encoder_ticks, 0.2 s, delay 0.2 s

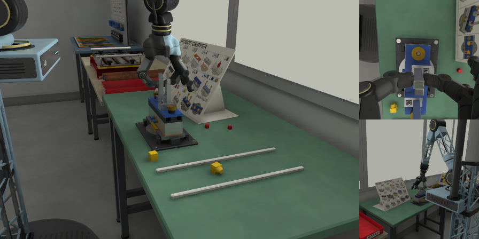R joints -2 24 -13 132 31 29 -46, 523 -36 160, 1 16 -99, 99 14 3, 10, tips 0 -19 157, 30 96 176, 0 14 160, -30 95 176. Torso joints 605. Base. Camera 371 -1009 423, 20 91 -36, 98 -21 1
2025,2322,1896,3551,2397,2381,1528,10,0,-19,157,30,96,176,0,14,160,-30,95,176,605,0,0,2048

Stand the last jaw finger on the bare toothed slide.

2025,2321,1896,3552,2396,2381,1529,13,0,-20,157,30,95,176,0,15,159,-30,96,176,605,0,0,2048
